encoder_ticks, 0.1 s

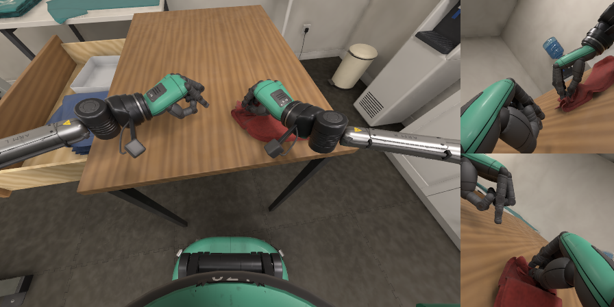R joints 85 63 -95 130 -13 -34 90, 524 -50 865, 53 37 -77, 63 43 64, 0, tips 16 41 125, 22 54 127, 3 48 126, -13 47 122, -27 49 109. L joints 64 72 -69 126 -26 2 97, 500 69 891, 41 -58 -70, -41 57 -71, 0, tips 21 -44 81, 17 -48 125, 6 -44 74, -10 -40 66, -22 -39 60. Torso joints 162. Base. Head 0 46. Camera 176 0 1186, 51 0 -86, 0 -100 0
3013,2768,969,3530,1902,1661,3070,0,16,41,125,22,54,127,3,48,126,-13,47,122,-27,49,109,2772,2872,1259,3482,1753,2068,3148,0,21,-44,81,17,-48,125,6,-44,74,-10,-40,66,-22,-39,60,162,0,0,2048,2049,2570

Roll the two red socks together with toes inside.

3044,2750,943,3514,1905,1658,3083,0,21,84,99,19,27,113,6,36,119,-13,47,122,-27,50,109,2778,2874,1255,3483,1753,2067,3150,0,21,-44,81,18,-48,125,6,-43,75,-10,-40,67,-22,-38,60,161,0,0,2048,2049,2569
